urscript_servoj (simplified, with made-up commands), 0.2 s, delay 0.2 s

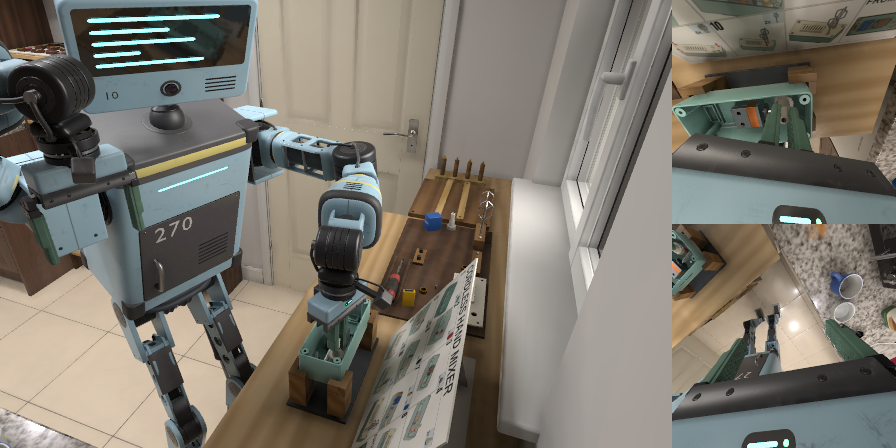R joints 11 138 34 111 143 -91 39, 328 -281 417, 0 0 -100, 0 -100 0, 110. L joints 111 6 -96 68 -83 87 63, 538 5 148, 0 0 -100, 3 -100 -1, 11. Torso joints 482. Base. Camera 940 -471 760, -56 66 -50, 75 66 2
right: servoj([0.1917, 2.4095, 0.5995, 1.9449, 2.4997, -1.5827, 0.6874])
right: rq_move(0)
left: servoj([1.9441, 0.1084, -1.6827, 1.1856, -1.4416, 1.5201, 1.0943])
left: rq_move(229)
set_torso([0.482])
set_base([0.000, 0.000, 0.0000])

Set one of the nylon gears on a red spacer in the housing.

right: servoj([0.1906, 2.4097, 0.5996, 1.9443, 2.4997, -1.5825, 0.6872])
left: servoj([1.9311, 0.1094, -1.6895, 1.1880, -1.4505, 1.5065, 1.0961])
left: rq_move(255)
